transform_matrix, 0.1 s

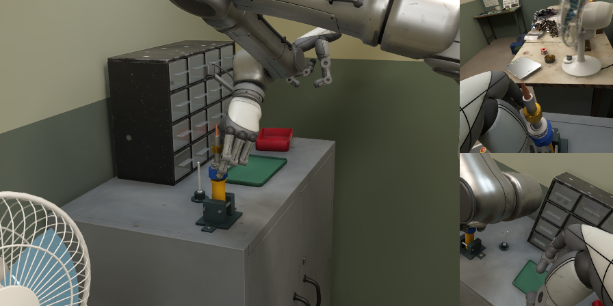R 496 -94 1137, -9 23 -97, 93 37 0, 15, tips 16 28 122, 17 73 124, 6 47 80, -11 44 71. L 551 169 1011, 28 26 -92, 68 -74 0, 26, tips 14 -22 134, 16 -80 136, 7 -47 80, -11 -43 71. Base. Camera -66 1000 1364, 55 -78 -30, -82 -57 -2
right matrix: -0.359 0.929 -0.088 0.496 0.901 0.370 0.228 -0.094 0.244 0.002 -0.970 1.137; gripper: 0.015; thumb: 0.016 0.028 0.122; index: 0.017 0.073 0.124; middle: 0.006 0.047 0.080; ring: -0.011 0.044 0.071
left matrix: 0.682 0.676 0.278 0.551 0.624 -0.737 0.261 0.169 0.381 -0.005 -0.924 1.011; gripper: 0.026; thumb: 0.014 -0.022 0.134; index: 0.016 -0.080 0.136; middle: 0.007 -0.047 0.080; ring: -0.011 -0.043 0.071
base: 0.000 0.000 0.000

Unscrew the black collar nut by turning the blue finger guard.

right matrix: -0.359 0.929 -0.088 0.497 0.901 0.370 0.225 -0.093 0.242 0.001 -0.970 1.136; index: 0.017 0.074 0.124
left matrix: 0.887 0.272 0.373 0.552 0.250 -0.962 0.106 0.171 0.388 -0.001 -0.922 1.011; gripper: 0.025; index: 0.016 -0.079 0.136; ring: -0.011 -0.044 0.072
